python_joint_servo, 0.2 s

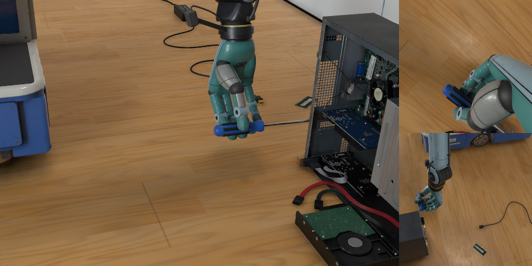R joints -82 84 31 46 -35 22 -71, 437 610 94, 76 4 -65, -65 -8 -76, 19, tips 18 38 148, 25 75 149, 5 74 149, -15 72 145, -33 71 130. Camera 1283 236 573, -83 29 -47, 32 95 3
arm.servo_j([-1.426, 1.459, 0.534, 0.804, -0.602, 0.389, -1.237])
arm.gripper.move(0.019)
arm.move_thumb(0.018, 0.038, 0.148)
arm.move_index(0.025, 0.075, 0.149)
arm.move_middle(0.005, 0.074, 0.149)
arm.move_ring(-0.015, 0.072, 0.145)
arm.move_little(-0.033, 0.071, 0.130)

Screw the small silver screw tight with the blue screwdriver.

arm.servo_j([-1.426, 1.463, 0.529, 0.800, -0.598, 0.391, -1.241])
arm.gripper.move(0.004)
arm.move_thumb(0.018, 0.051, 0.144)
arm.move_index(0.025, 0.068, 0.148)
arm.move_middle(0.005, 0.069, 0.147)
arm.move_ring(-0.014, 0.070, 0.145)
